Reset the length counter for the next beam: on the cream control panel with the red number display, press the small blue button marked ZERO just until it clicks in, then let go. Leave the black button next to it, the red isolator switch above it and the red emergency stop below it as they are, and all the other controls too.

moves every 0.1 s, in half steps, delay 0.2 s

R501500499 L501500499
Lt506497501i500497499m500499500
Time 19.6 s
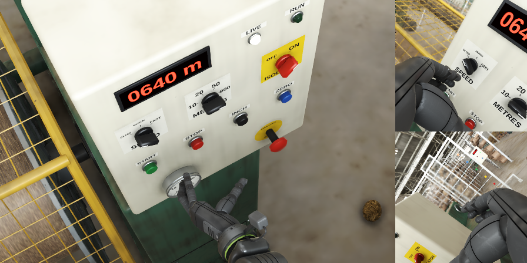C563 R622737402401487488488499599081t513490603i518589604m503590605r489590602l476588586e716800370 L489735345513535593599494488080t513510603i518411604m503411605r489410602l476412586e508766243

Lt531478501i501492497m500492499r500497499
Lt549452489i503479488m500481496r499490496l498496498
Lt544430472i504473481m500470487r497477487l495492494
Lt512423460i504476481m500471483r496474483l492487488
Lt490444468i502486486m500483489r497483488l492488488
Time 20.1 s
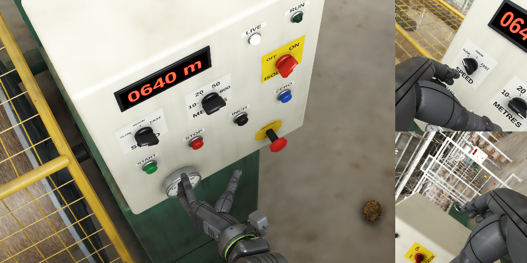C563 R623738402401487488488499599081t513490603i518589604m503590605r489590602l476588586e716800370 L489735345513535593599494488077t541493604i519403601m503402604r489407601l476412585e508766243

Li501497497m500492493r498492493l495493493
L501498499t490492497i501500500r499496497
Lt494501504i501508507m500523514r500508506l499501501
Lt492508510i502516513m501570511r503549517l502521511
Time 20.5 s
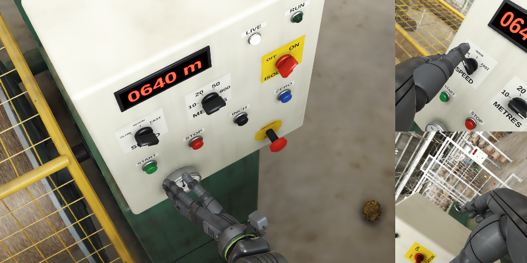C563 R622738402401487488488499599081t513490603i518589604m503590605r489590602l476588586e716800370 L489735345513535593599494488027t554418565i522381584m503375590r486383586l468401576e508766243

Lt485514513i501523516m501590478r506584494l509556504
Lt481515511i501517511m501568454r506576460l513566477
Lt484511506i500511506r504541448l510547461
Lt490505502i500506502l506516464
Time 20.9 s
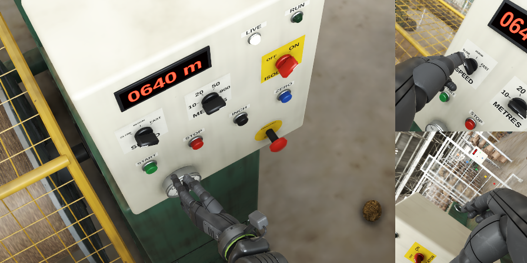C563 R622738402401487488488499599081t513490603i518589604m503590605r489590602l476588586e716800370 L489735345513535593599494488000t544423574i524395596m504439601r488427601l471423588e507766243

Lt496502499i500503501m500500494
Lt499502500m500499495l501499494
L501500501500500497500t500502501
L504502507500500492500t500502501
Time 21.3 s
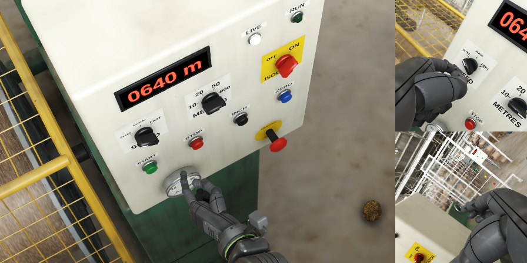C563 R623738402401487488488499599081t513490603i518589604m503590605r489590602l476588586e716800370 L489735345513535593599494488000t527433579i524408602m504467558r492468550l481469548e507766243

L508506517501498480500
L512510530498498469500
L514512539499496460500
L518516543499496455500
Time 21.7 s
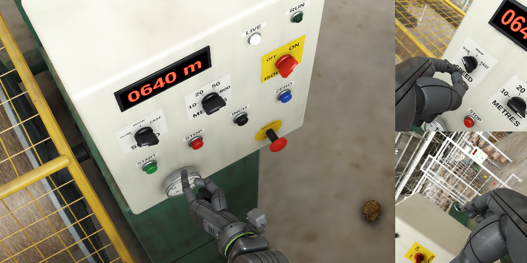C563 R623738402401487488488499599081t513490603i518589604m503590605r489590602l476588586e716800370 L489736347515534593599489488000t527434580i524407602m504466554r492468549l482469546e507765244

L521516546500496453500e479460528
L524518546500496450500e482460528
L525518545500494450500
L527520543502494452500
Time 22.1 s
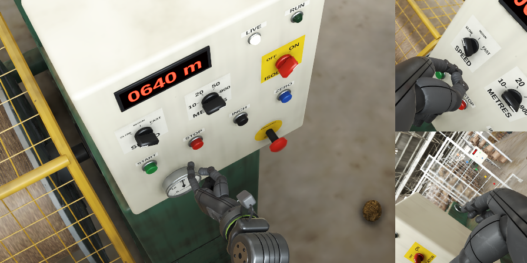C563 R622738402401487488488499599081t513490603i518589604m503590605r489590602l476588586e716800370 L492738354521531593593466491000t527435579i524407602m504466554r492468549l482469546e502760249

L528522545502494452500
L531524545502494452500
L534524545502494452500
L535526544502492452500
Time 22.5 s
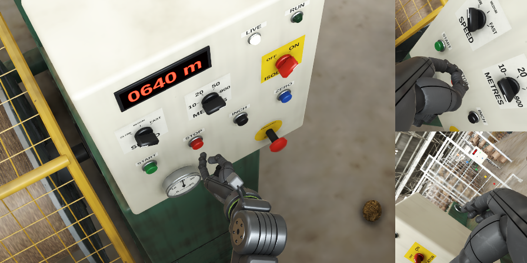C563 R623738402401487488488499599081t513490603i518589604m503590605r489590602l476588586e716800370 L496741361525524594581441493000t527435579i524407602m504466554r492468549l482469546e498756255

L537528545502492452500
L539530545502492452500
L542532545503492453500
L545534546503490453500
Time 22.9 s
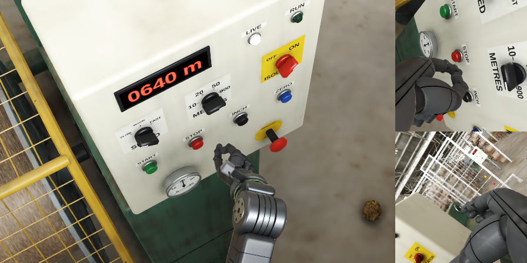C563 R622738402401487488488499599081t513490603i518589604m503590605r489590602l476588586e716800370 L501745369526516595561421496000t527435579i524407602m504466554r492468549l482469546e493755262

L548538546505488452500
L552540547506488454500
L556542549506486454500
L560546550506486454500
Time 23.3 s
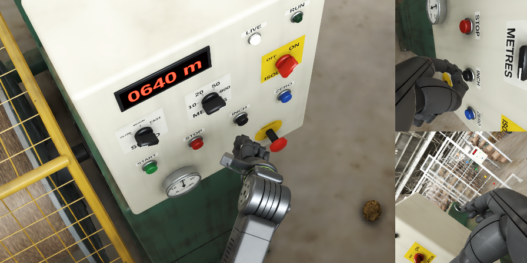C563 R622738402401487488488499599081t513490603i518589604m503590605r489590602l476588586e716800370 L508751378524507597538408497000t527435579i524407602m504466554r492468549l482469546e488757271

L567548555504484455500
L571552559506482456500e472570616
L574550565506480459500e478576632
L574548568507480461500e494578637
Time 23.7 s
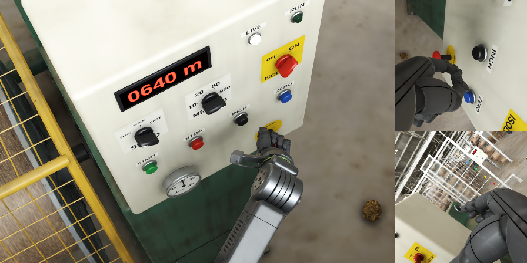C563 R622738402401487488488499599081t513490603i518589604m503590605r489590602l476588586e716800370 L518758387517498599513401496000t527435579i524407602m504466554r492468549l482469546e483763283

L560532562507482469500e505562626
L539516551504486477500e508536594
R502498496 L519502535502490487500e505512555
L506498516
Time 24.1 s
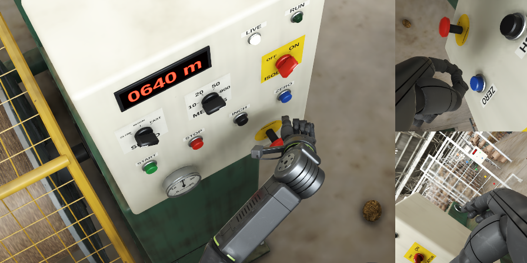C563 R622738403401487488488499599081t513490603i518589604m503590605r489590602l476588586e716800370 L527766397506493600493400493000t527435580i524407602m504466554r492468549l482469546e481776305

hold
hold
hold
hold
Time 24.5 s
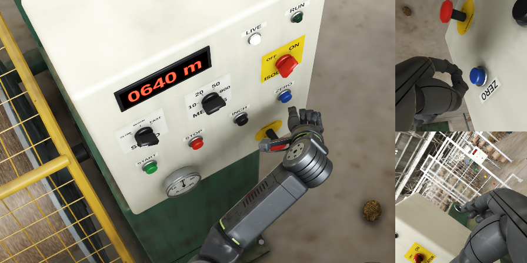C563 R623737402401487488488499599081t513490603i518589604m503590605r489590602l476588586e716800370 L531767403500492600486401492000t527435579i524407602m504466554r492468549l482469546e482777312

hold
hold
L502498496
hold
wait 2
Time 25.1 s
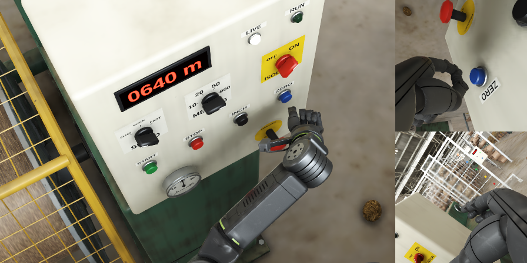C563 R623737402401487488488499599081t513490603i518589604m503590605r489590602l476588586e716800370 L531767403500492600486401492000t527435580i524407602m504466554r492468549l482469546e482777312

L496494504
L491492514
L487492518
L489494518
L491496514
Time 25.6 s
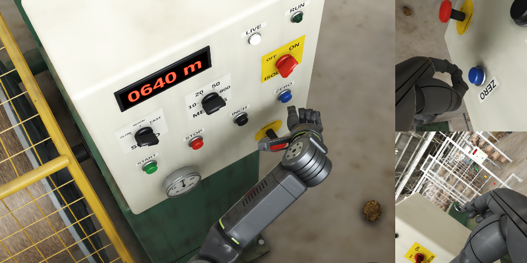C563 R622737402401487488488499599081t513490603i518589604m503590605r489590602l476588586e716800370 L530766403500492600486401492000t527435580i524407602m504466554r492468549l482469546e482777312

L492496512
L493498510
L493498510
L494500511
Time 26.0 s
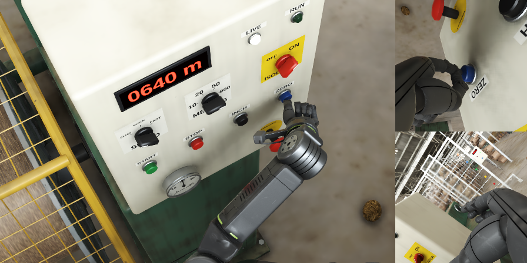C563 R622738402401487488488499599081t513490603i518589604m503590605r489590602l476588586e716800370 L528766407500492600486401492000t527435579i524407602m504466554r492468549l482469546e482778314

L492500512
Li502502500
hold
Li503503501
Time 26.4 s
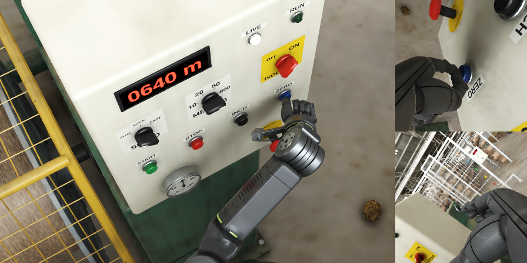C563 R623737402401487488488499599081t513490603i518589604m503590605r489590602l476588586e716800370 L528765408500492600485401492000t527435580i523406601m504466554r492468549l482469546e482778315

hold
Li504503501
Li504504501
L497500508
L495500510i504504502
L492500512i504504502
L492500512
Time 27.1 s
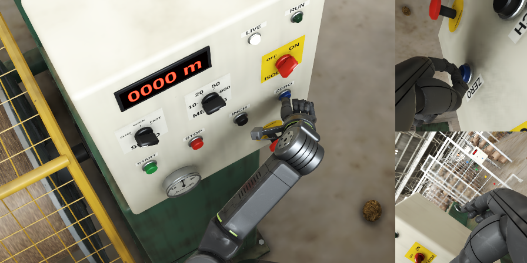C563 R623737402401487488488499599081t513490603i518589604m503590605r489590602l476588586e716800370 L528765408500493600485401493000t527435580i523406601m504466554r492468549l482469546e483778315

L492500512i504505502
L492502512i505506502
hold
hold
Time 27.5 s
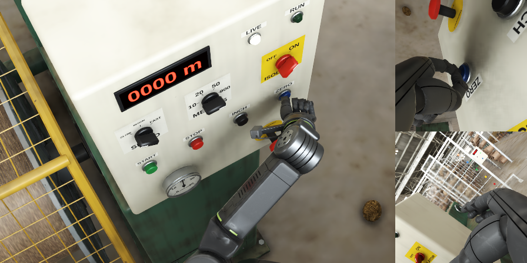C563 R623737402402487488488499599081t513490603i518589604m503590605r489590602l476588586e716800370 L527765408500493600485401493000t527435579i523406601m504466554r492468549l482469546e483778316

hold
L500500500i505506502
L506500486504500502500i505507502
L517496468503504500500
L523490451500510500500i505506502
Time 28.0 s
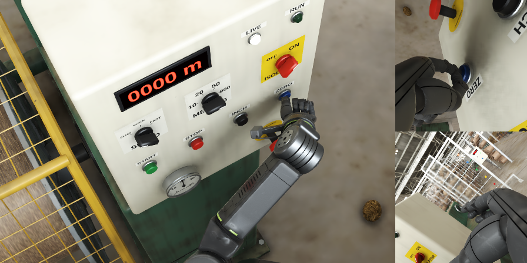C563 R623737402402487488488499599081t513490603i518589604m503590605r489590602l476588586e716800370 L528765408500493600485401494000t527435579i524406602m504466554r492468549l482469546e483778316

L529480440497518497500i503505501
L531474436493524496500i498497499
L526468443489528494500i496496499
L521468455488532492500i496495499
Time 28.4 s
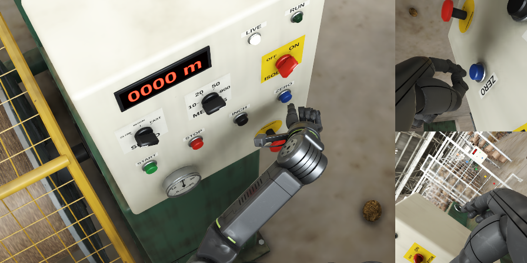C563 R622738403401487488488499599081t513490603i518589604m503590605r489590602l476588586e716800370 L531764401506494600483402496000t527435579i529413604m504466554r492468549l482469546e482776311

L514470471488530492500
L509476481489524494500
L503484489494516497500
hold
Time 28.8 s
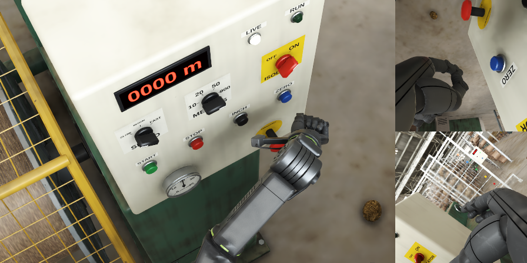C563 R623738402401487488488499599081t513490603i518589604m503590605r489590602l476588586e716800370 L535759394522501598479402505000t527435579i525408602m504466554r492468549l482469546e481773306

hold
hold
hold
hold
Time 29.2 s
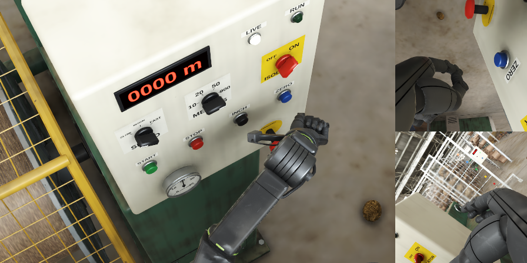C563 R622737402401487488488499599081t513490603i518589604m503590605r489590602l476588586e716800370 L535758393527502596479403508000t527435579i525408602m504466554r492468549l482469546e481773306

hold
hold
hold
hold
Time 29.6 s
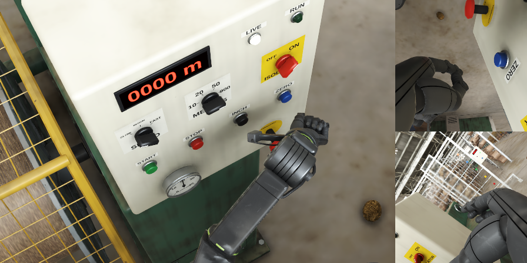C563 R622738402401487488488499599081t513490603i518589604m503590605r489590602l476588586e716800370 L535758393527502596479403508000t527435579i525408602m504466554r492468549l482469546e481773306

hold
hold
hold
hold
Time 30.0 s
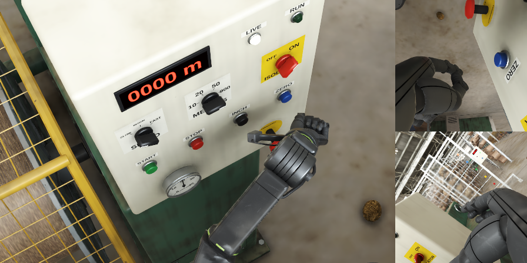C563 R622737402401487488488499599081t513490603i518589604m503590605r489590602l476588586e716800370 L535758393527502596479403508000t527435579i525408602m504466554r492468549l482469546e481773306

done
